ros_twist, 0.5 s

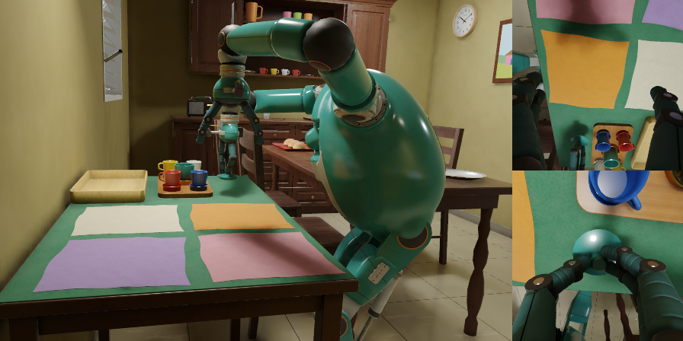R 428 -24 871, 2 0 -100, 40 -92 1, 12, tips 0 -16 145, 12 12 147, -12 15 147. L 393 298 1001, 0 0 -100, 96 26 0, 126, tips 0 75 145, 12 -74 147, -12 -74 147. Base. Camera 302 1339 1105, 2 -98 -17, -100 -3 4

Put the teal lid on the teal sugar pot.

right_twist: {linear: {x: 0.010, y: -0.005, z: 0.099}, angular: {x: 0.00, y: 0.00, z: 0.00}}
right_gripper: {position: 0.000}
right_thumb: {thumb_x: 0.000, thumb_y: 0.002, thumb_z: 0.000}
right_index: {index_x: 0.000, index_y: 0.000, index_z: 0.000}
right_middle: {middle_x: 0.000, middle_y: -0.002, middle_z: 0.000}
left_twist: {linear: {x: 0.000, y: 0.000, z: 0.000}, angular: {x: 0.00, y: 0.00, z: 0.00}}
left_gripper: {position: 0.126}
left_thumb: {thumb_x: 0.000, thumb_y: 0.000, thumb_z: 0.000}
left_index: {index_x: 0.000, index_y: 0.000, index_z: 0.000}
left_middle: {middle_x: 0.000, middle_y: 0.000, middle_z: 0.000}
cmd_vel: {linear: {x: 0.000, y: 0.000}, angular: {z: 0.000}}
